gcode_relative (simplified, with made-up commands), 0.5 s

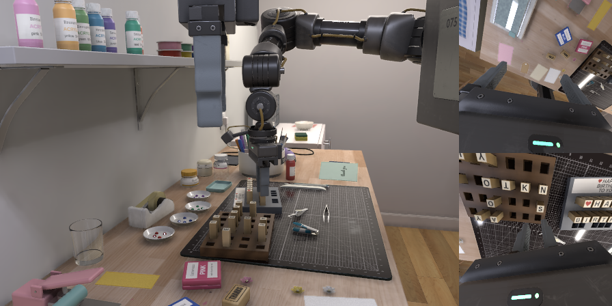R 474 -219 815, 0 0 -100, 17 -99 0, 24. L 559 298 1071, 0 0 -100, 0 -100 0, 110. Base. Camera 537 675 1106, 2 -98 -22, -100 -2 -2

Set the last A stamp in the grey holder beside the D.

T1 G91 G1 X4.7 Y78.2 Z-4.9 A-0.1 B-0.6 C53.8 S24.0
